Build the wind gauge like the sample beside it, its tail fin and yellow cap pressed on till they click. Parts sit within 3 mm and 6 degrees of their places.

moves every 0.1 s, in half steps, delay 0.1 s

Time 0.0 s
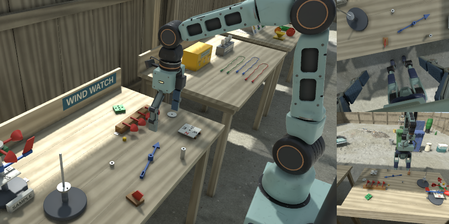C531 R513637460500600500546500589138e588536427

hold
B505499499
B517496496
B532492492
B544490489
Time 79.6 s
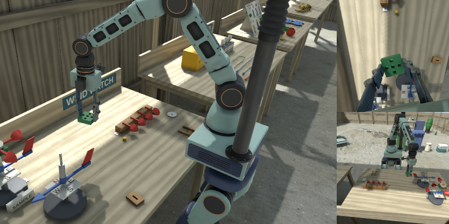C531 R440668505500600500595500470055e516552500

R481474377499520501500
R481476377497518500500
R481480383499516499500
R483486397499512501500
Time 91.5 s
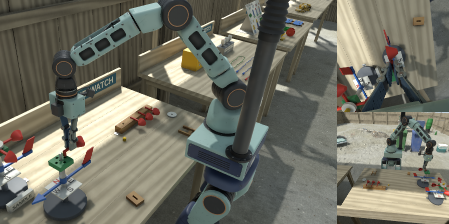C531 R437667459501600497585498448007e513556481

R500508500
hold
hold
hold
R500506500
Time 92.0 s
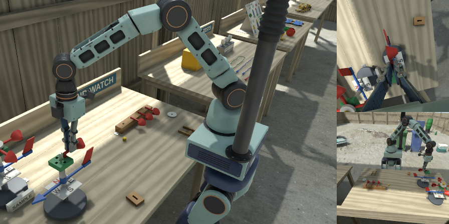C531 R437668459501600497585498448007e512557481

R500512500
R500514500
R500512500
hold
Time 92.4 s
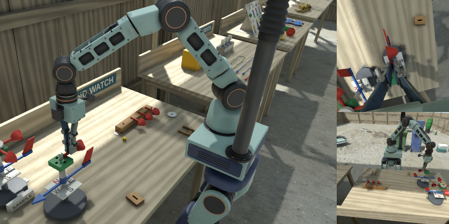C531 R437671459501600497585498448007e511557481

hold
hold
R500500500500500500521
hold
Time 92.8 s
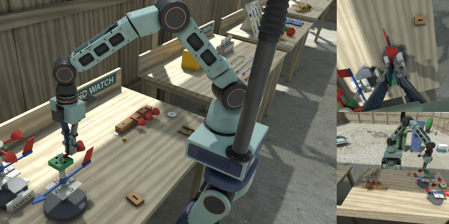C531 R437671459501600497585498448008e511558481

hold
hold
hold
hold
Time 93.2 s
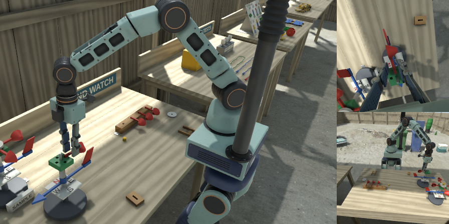C531 R437671459501600497585498448028e511558481

R500492500
R500478500
R503464503
R505454512500502500500
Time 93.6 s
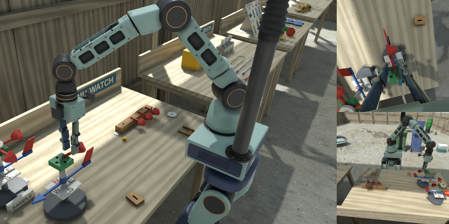C531 R437668459501600497585498448028e512557481

R510454529500506500500
R518464551500512500500
R528478577501520499500e530472537
R535490600501528499500e533472540
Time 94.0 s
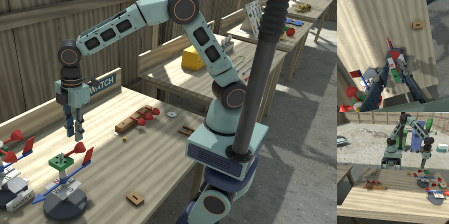C531 R440659467500600497582498442028e517552484

R539500616501534499505
R543508620501538499500
R543516620500542500513
R541520618500544500500
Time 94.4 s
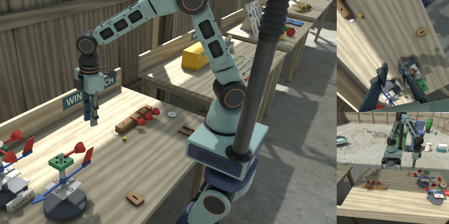C531 R449660492500600498563498422035e525546493

R541524621503546500511
R541528618503548500500
R541532618503550500508
R539534616503548500500
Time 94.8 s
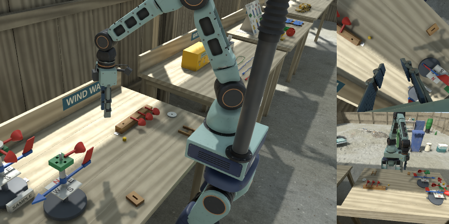C531 R458666519498600499532499405052e528544499

R540538617503548500500
R540542614501548501500
R540544614501546501500
R540548614501546501500
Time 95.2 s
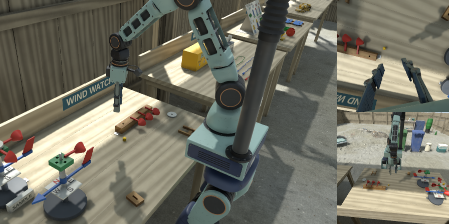C531 R468676548497600500490500401056e524548509

R538552608501542501500
R538556606501538501500
R535562603501536501500
R533570597501532501500e473546569
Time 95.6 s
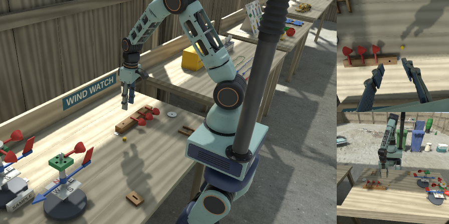C531 R475686568497600501464500407056e518553518

R528572579501524501500e479548567
R520568555501516501500e481544554
R510556532503508500500
R505540514
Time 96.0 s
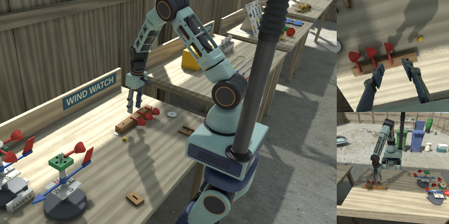C531 R481702584497600501449499414056e513564533

R501522504501500501500
hold
hold
hold
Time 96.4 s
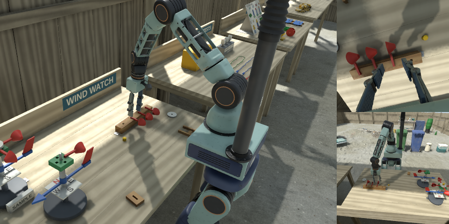C531 R481706585496600502448500414056e511567536

hold
R506512497500500500496
R510524496500500500472
R510534496
R506538497500500500475
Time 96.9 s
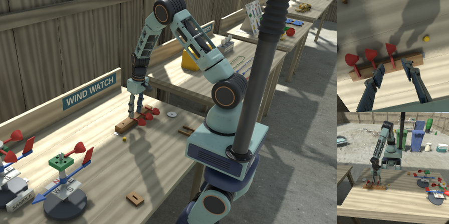C531 R482708584496600502448500414049e511568537

R501532499
R500520500
R500508500
hold
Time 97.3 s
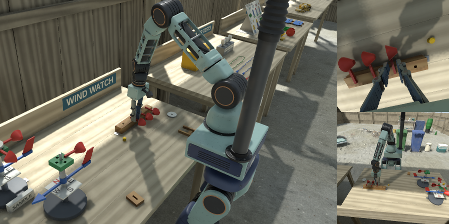C531 R483715584496600502448500414024e509572539

hold
R500500500500500500476
hold
hold
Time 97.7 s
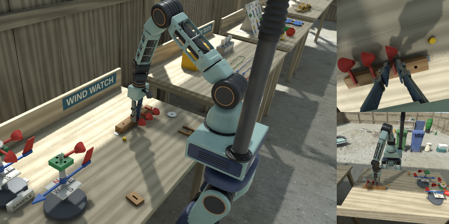C531 R483715584496600502448500414018e509572539

hold
hold
hold
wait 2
R500488500
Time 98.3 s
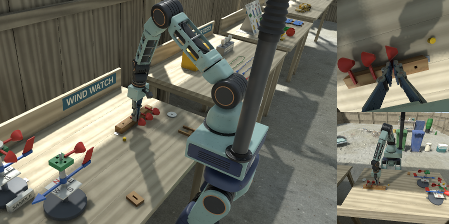C531 R483715584496600502448500414007e509572539

R499474499
R497458494500498500500
R496448487500494500500
R489440470501480499500
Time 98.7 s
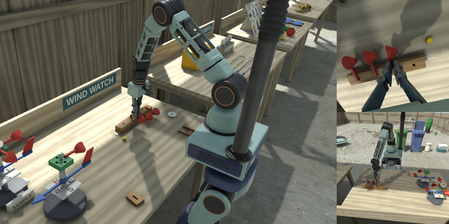C531 R482710584496600502449500414007e511569537

R479434449501466499500
R471428429503450497500
R467428415502436496500
R463430407502422496500
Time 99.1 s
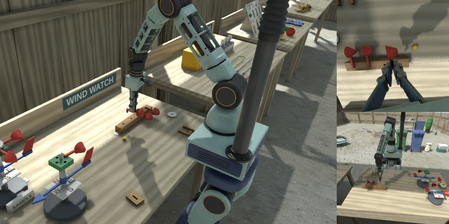C531 R478695573496600503472502404007e516558526

R460434404502414496500e541458456
R463442404502412496500
R464446409502412496500
R464450412503410497500
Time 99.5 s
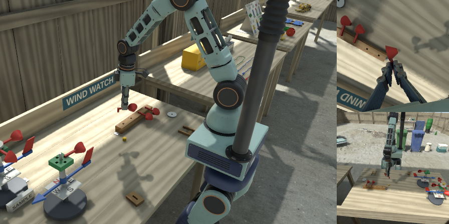C531 R470681552497600503534504406007e524549515

R464454414501410499500
R465458416500410497500
R466460417502410496500
R468464419502412496500
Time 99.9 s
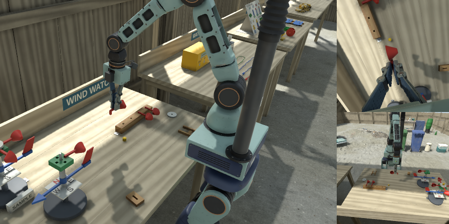C531 R463670533497600503586504450007e529544509

R468464419502412496500
R466466420503410497500
R466466420501410499500
R468468419500412497500
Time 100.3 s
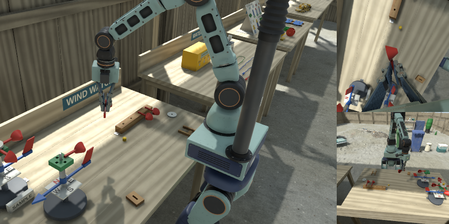C531 R456662515498600503599502516007e530543505

R468472419502412496500
R466474417502412496500
R466474417502412496500
R465476416500410497500
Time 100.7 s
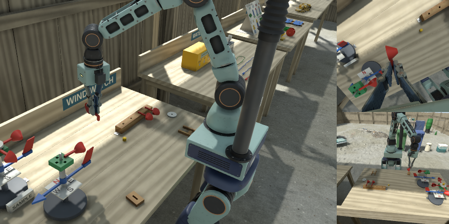C531 R447655494499600503559498580007e526546503

R464478412501410499500
R464480409501410499500e461524495
R461482406502412496500
R459488403500412497500
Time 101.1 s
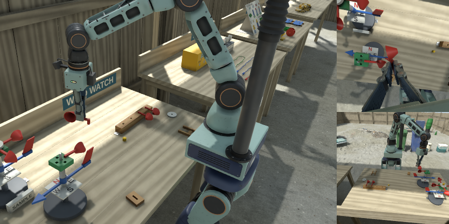C531 R441650477499600503503497600007e520549501

R459496397500412497500
R460506401501420499500
R463516410501432499500
R469528423499444499500
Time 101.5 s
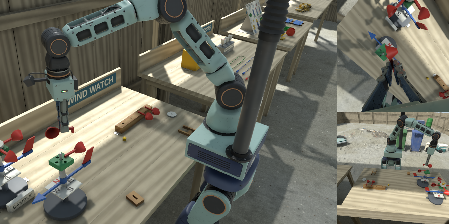C531 R432649455499600504441497581007e507559495

R475540436499456499500
R483550457499470501500
R487554474500480503500
R494544487
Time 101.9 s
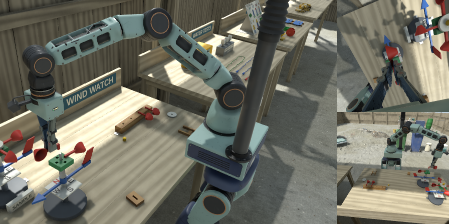C531 R426658441500600503417498556007e498570488

R497530494500496500500
R500514500
hold
hold
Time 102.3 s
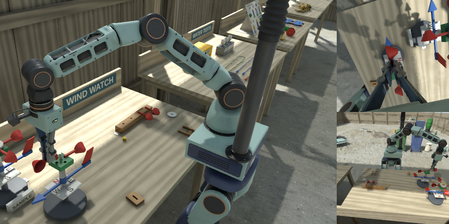C531 R426665439499600503414497552007e496573487

hold
R501506499
R502512496
R502516496500498500500
